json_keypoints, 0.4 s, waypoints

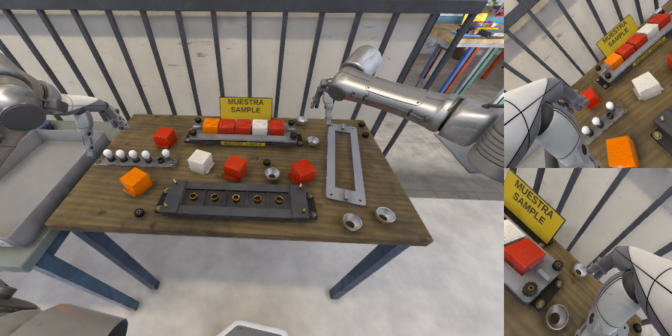R 831 -109 1002, 0 0 -100, 95 31 0, 104, tips 9 -10 133, 26 112 135, 7 113 135, -11 44 72. L 487 467 1068, 0 0 -100, -100 0 0, 104, tips 9 10 133, 25 -112 135, 7 -113 135, -11 -113 131. Base. Head 11 46. Camera 135 17 1408, 68 13 -72, 18 -98 0
{"right": {"points": [830.6, -108.5, 1122.1, 772.0, -127.7, 1002.0, 889.8, -89.8, 1002.2], "thumb": [8.7, -10.1, 133.0], "index": [25.9, 112.2, 134.9], "middle": [6.5, 112.7, 135.3], "ring": [-10.7, 43.5, 71.6]}, "left": {"points": [487.2, 467.7, 1188.0, 425.1, 467.4, 1068.1, 548.8, 467.4, 1067.9], "thumb": [8.8, 9.9, 133.1], "index": [24.9, -112.5, 134.8], "middle": [6.5, -112.6, 135.3], "ring": [-11.3, -113.3, 131.3]}, "base": [0.0, 0.0, 0.000], "head": [0.185, 0.806]}

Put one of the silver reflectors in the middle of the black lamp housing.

{"right": {"points": [830.2, -108.3, 1073.8, 783.3, -124.2, 953.5, 878.4, -92.9, 954.0], "thumb": [11.4, 4.7, 134.0], "index": [25.8, 97.8, 135.0], "middle": [6.5, 99.5, 135.3], "ring": [-10.8, 43.6, 71.8]}, "left": {"points": [486.7, 466.9, 1188.0, 424.6, 466.7, 1068.1, 548.3, 466.7, 1067.9]}}
